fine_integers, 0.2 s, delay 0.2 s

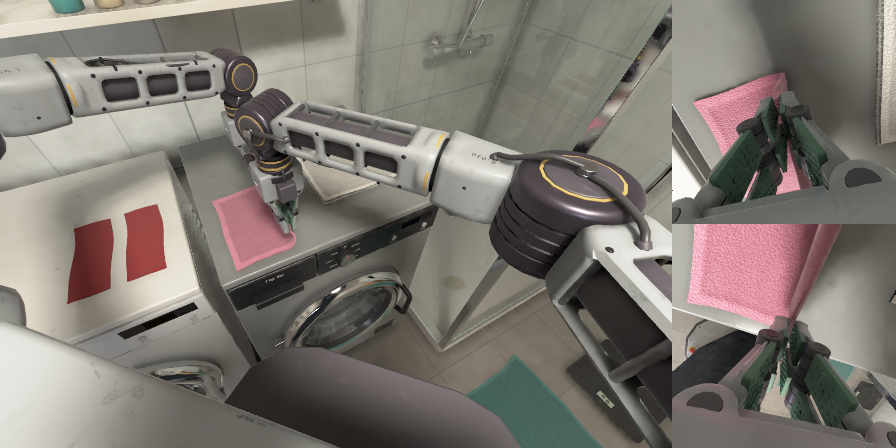R 487 261 939, 1 0 -100, 74 -67 1, 5. L 625 401 940, 1 0 -100, 73 -68 1, 6. Camera 100 29 1420, 63 20 -75, 30 -95 0
48729,26074,93868,28639,12760,87,475,62471,40104,93966,28735,12543,59,607

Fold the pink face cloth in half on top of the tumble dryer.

48861,25940,93788,28685,12777,48,0,62535,39997,93818,28798,12564,-30,554
